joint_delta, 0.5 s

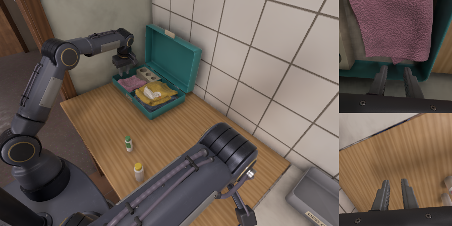R joints -21 -12 -26 97 -22 77 -74, 365 -362 211, 26 3 -97, -90 38 -23, 20. L joints -3 48 -22 49 -18 77 75, 619 385 66, 2 25 -97, -99 11 1, 28. Torso joints 405. Base. Camera 125 -417 670, 52 48 -71, 70 -72 3

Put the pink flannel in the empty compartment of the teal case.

R500501500500500500500500 L513522502482503507493494 B500500500
